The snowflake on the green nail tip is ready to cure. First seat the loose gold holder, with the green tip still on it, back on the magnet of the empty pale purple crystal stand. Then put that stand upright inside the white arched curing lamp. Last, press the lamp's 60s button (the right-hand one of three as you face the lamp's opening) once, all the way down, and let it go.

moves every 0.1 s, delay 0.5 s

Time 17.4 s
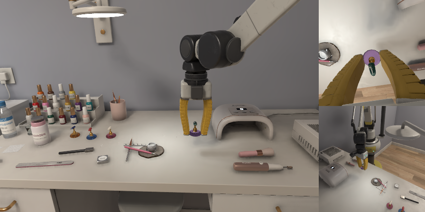C519 R531577404499600499599501490033e571459320

R541510510
R530508507
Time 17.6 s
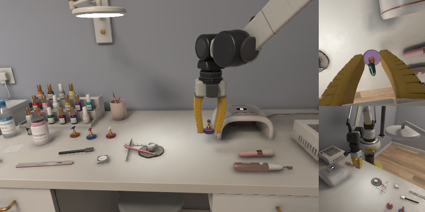C519 R542578407499600499599501490033e575458321

R519505505
R508502502
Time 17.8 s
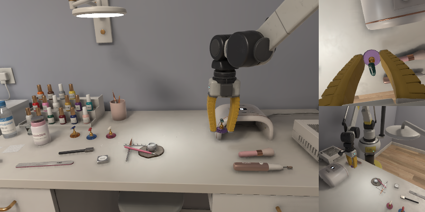C519 R553579410499600499599501490033e579459323

hold
R500500500
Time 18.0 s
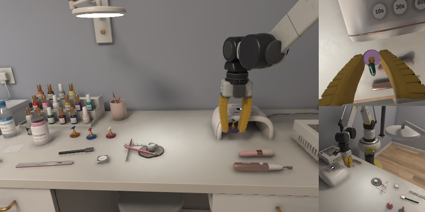C519 R562581412499600499599501490033e582459325

hold
hold
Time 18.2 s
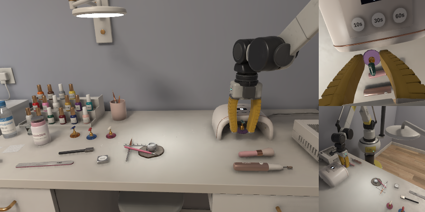C519 R568583414499600499599500490033e583460326

R501504500
R503509500
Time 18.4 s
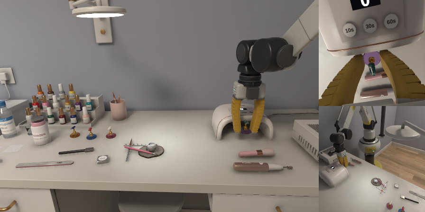C519 R569583414500600499599500490033e584460326

R505516501
R506520501
